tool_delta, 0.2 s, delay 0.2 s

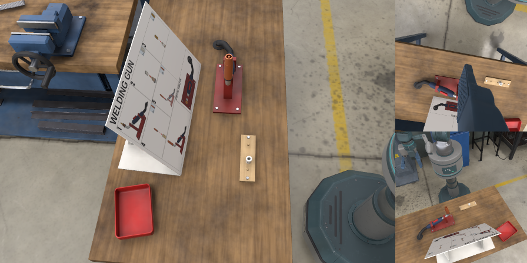R 315 525 659, 0 100 -1, -19 -1 -98, 90. Base. Camera 928, -5 87 49, 100 6 0

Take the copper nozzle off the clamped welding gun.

R497510499501500500500 B516564500
